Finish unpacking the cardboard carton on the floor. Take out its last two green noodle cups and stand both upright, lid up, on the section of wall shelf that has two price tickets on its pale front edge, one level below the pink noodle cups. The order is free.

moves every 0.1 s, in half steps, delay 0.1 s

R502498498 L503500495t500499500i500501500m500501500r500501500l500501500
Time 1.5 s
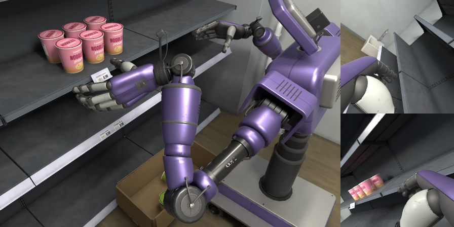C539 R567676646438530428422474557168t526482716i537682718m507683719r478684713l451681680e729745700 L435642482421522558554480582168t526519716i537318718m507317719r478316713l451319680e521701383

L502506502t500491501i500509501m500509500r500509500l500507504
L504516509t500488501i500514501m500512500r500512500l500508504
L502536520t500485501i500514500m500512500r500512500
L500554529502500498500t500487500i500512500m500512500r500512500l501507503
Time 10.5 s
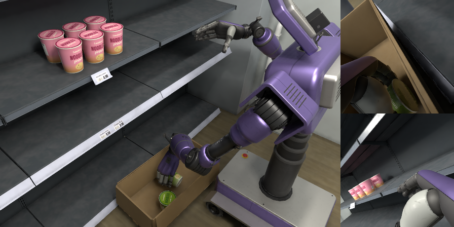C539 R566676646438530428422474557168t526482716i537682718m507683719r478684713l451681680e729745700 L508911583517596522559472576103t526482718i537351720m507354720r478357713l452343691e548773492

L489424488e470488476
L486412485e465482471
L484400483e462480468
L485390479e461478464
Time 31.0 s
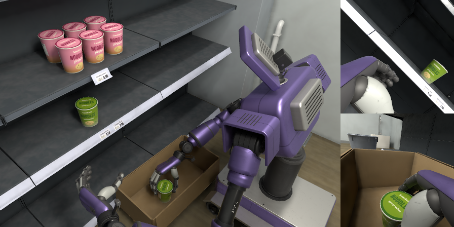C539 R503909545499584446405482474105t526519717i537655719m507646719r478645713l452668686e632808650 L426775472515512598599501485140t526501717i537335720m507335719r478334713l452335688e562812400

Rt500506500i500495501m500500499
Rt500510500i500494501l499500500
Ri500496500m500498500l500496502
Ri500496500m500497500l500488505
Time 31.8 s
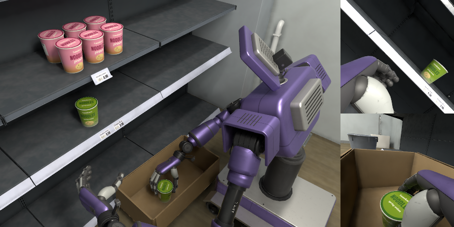C539 R503909545499584446405482474101t526520718i537650719m507645719r478644713l452665688e632808650 L426775472515512598599501485140t526501717i537335720m507335719r478334713l452335688e562812400

R503452497
R503440497t501509499m500496499r500499500l500499500e490480527
R503428497l499499501e490476529
R504418499i500496500l499499501e493478530
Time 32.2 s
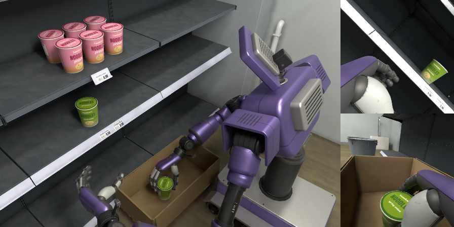C539 R503899545498585447405482475100t526521718i537650719m507645719r478643713l453657691e631804656 L426775472515512598599501484140t526501717i537335720m507335719r478334713l452335688e562812400

R505406497e495478530
R505396493e493474530
R505382495e487466532
R506374492e481458533
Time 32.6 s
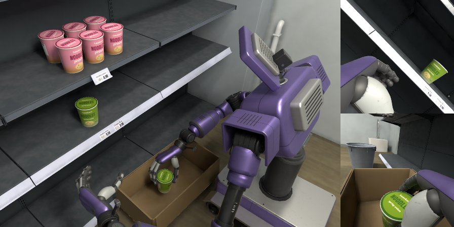C539 R503879546497585447405482476100t526521718i537649719m507645719r478643713l452656691e632801664 L426775472515512598599501484140t526501717i537335720m507335719r478334713l452335688e562812400

R505372493499496496500e474452531
R504374491500496492500e465444526
R503372493502496491500e458438524
R499370496502496491500e457432518
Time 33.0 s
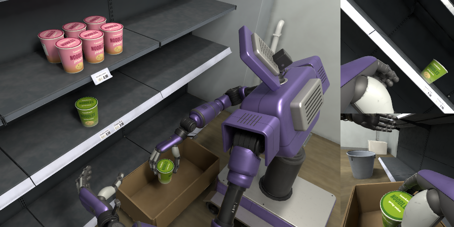C539 R503853545498585448404484477100t526521718i537649719m507645719r478643713l452656691e629793671 L426775472515512598599501484140t526501717i537335720m507335719r478334713l452335688e562812400

R497372497504500489500e454430513
R497370495506504488500e452428507
R499372494508506490500e451426503
R497370495508508492500e452424499
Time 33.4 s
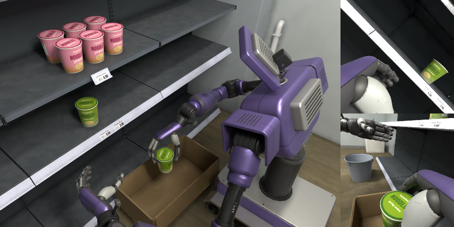C539 R502826546502587451402491481100t526521718i537649719m507645719r478643713l452656691e621779674 L426775472515512598599501485140t526501717i537335720m507335719r478334713l452335688e562812400

R495372497510512491500e452422495
R495372497511514493500e452420488 L500498498
R497372497511516493500e453418484
R497370497511520495500e454416480
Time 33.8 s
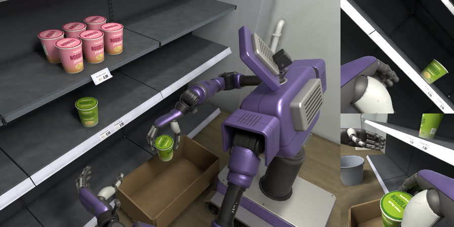C539 R501799546500590457400496493100t526521718i537649719m507645719r478643713l452656691e611762674 L426775472515512598599501485140t526501717i537335720m507335719r478334713l452335688e562812400

R497372497512524497500e457414475 L502498500
R495372497510526498500e461414472
R494372499508528500500e462412468
R490374502509530502500e465416465
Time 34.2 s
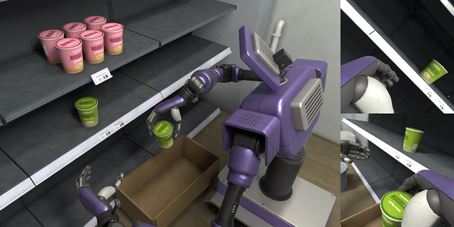C539 R499772547492592462401498514100t526521718i537649719m507645719r478643713l452656691e602743669 L426775472515512598599501484140t526501717i537335720m507335719r478334713l452335688e561812400

R487376507507532503500e471422463
R480378513505534505500e475420463
R470384521504536507500e479426464
R461394527502538510500e484426467
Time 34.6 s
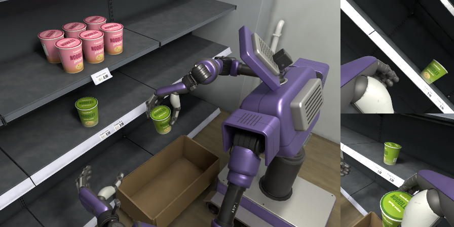C539 R494746550479593469409493540100t526521718i537649719m507645719r478643713l452656691e595724661 L426775472515512598599501485140t526501717i537335720m507335719r478334713l452335688e562812400

R455412535499536513500e497412486
R450428540499534515500e505402495
R440442551497534515500e515390501
R429454557495532515500e520386499
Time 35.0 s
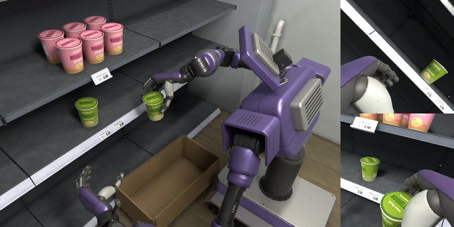C539 R482729559464590475424487563100t526521718i537649719m507645719r478643713l452656691e594704655 L426775472515512598599501485140t526501717i537335720m507335719r478334713l452335688e562812400

R419468568495528515500e526386496
R414482575496522511500e528396489
R413494579498516509500e518436490
R415502577e501494496
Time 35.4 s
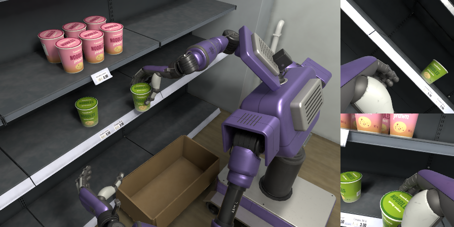C539 R463724573452586480438484577100t526521718i537649719m507645719r478643713l452656691e599678652 L426775472515512598599501485140t526501717i537335720m507335719r478334713l452335688e562812400

R423510569e490528500
R431512559501502506500e485538499
R445506547e484544502
R457508538e484550500
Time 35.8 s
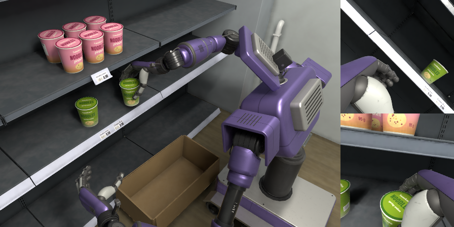C539 R446727587452585480439484578100t526521718i537649719m507645719r478643713l452656691e598678651 L426775472515513598599501485140t526501717i537335720m507335719r478334713l452335688e562812400

R467508528
R479502517
R490502510i499497500m501497500
hold
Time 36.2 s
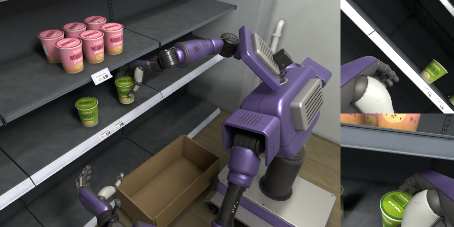C539 R440728592451585481440483578100t526521718i537649719m507645719r478643713l452656691e596683650 L426775472515513598599501485140t526501717i537335720m507335719r478334713l452335688e562812400

hold
hold
R502498500
hold
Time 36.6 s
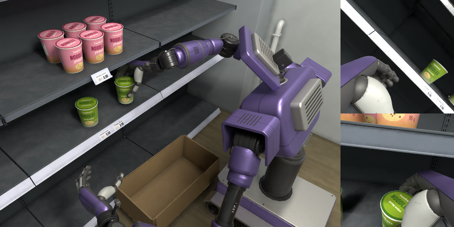C539 R439728593450584481441482578100t526521718i536649719m507645719r478643713l452656691e596683650 L426775472515512598599501485140t526501717i537335720m507335719r478334713l452335688e562812400

hold
R503498497
hold
hold
hold
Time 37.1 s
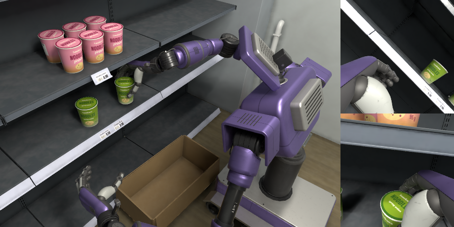C539 R439729592450584481441482578100t526521718i536649719m507645719r478643713l452656691e596683650 L426775472515512598599501485140t526501717i537335720m507335719r478334713l452335688e562812400

hold
R502500498
R502504500
R502508500
R502508500
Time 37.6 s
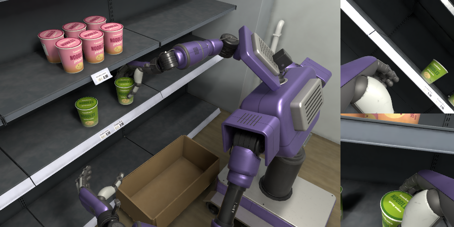C539 R439730592450584481441482578100t526521718i536649719m507645719r478643713l452656691e596684650 L426775472515512598599501485140t526501717i537335720m507335719r478334713l452335688e562812400

R502506498
R503506497
R504508499
R502510500
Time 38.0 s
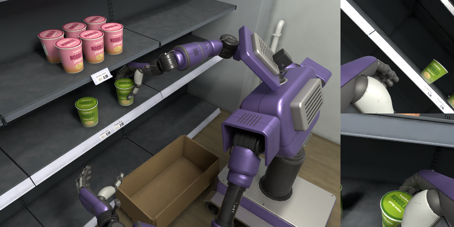C539 R439732592449584481441482578100t526521718i536649719m507645719r478643713l452656691e596685651 L426775472515512598599501485140t526501717i537335720m507335719r478334713l452335688e562812400

R502508500
R502506498
R504508499t499508500
R502512498
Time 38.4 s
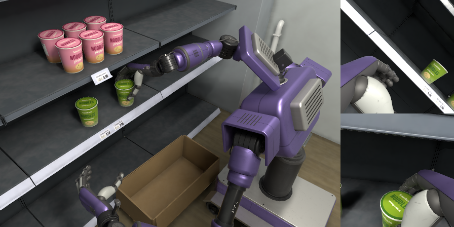C539 R439733593449584481441482578100t527521718i536650719m508645719r478643713l452656691e596686651 L426775472515512598599501485140t526501717i537335720m507335719r478334713l452335688e562812400

R502496500
hold
hold
R502496498
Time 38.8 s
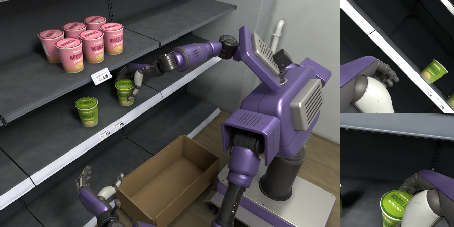C539 R439733593450584481441482578099t526521718i536649719m508645719r478643713l452656691e596687651 L426775472515512598599501485140t526501717i537335720m507335719r478334713l452335688e562812400

hold
hold
R502498500t500504500i500499500m500498500l500501500
R502500500t500501500i500499500m500499500l500501500
Rt500499500i500501500m500501500r500502500
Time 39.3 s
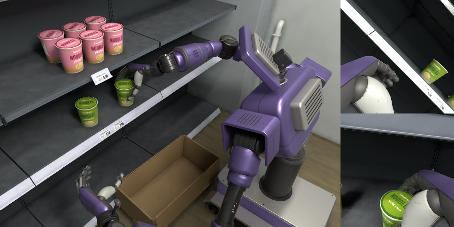C539 R439733593450584481441482578100t526521718i536649719m508645719r478643713l452656691e596686651 L426775472515512598599501485140t526501717i537335720m507335719r478334713l452335688e562812400

R503498497t500498500i500503500m500503500r500503500l500502499
R503498497t500497500i500504500m500504500r500505500l500504498
R504498499t500491500i500507500m500507500r500510500l499509497
R515496505t500483500i500515500m500515500r500517500l499516494
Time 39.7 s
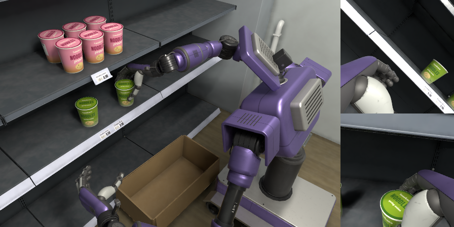C539 R439734592450584481441482578105t526519718i536652719m508647719r478646713l453654692e596687651 L426775472515512598599501485140t526501717i537335720m507335719r478334713l452335688e562812400

R531492511t501477500i500520500m500521500r500521500l500514495
R553490519t501479500i500515501m500521500r500522500l499517492e520504551
R573492524t501486500i501508500r500514500l499511495e529496565
R596490517l499506497e537490572
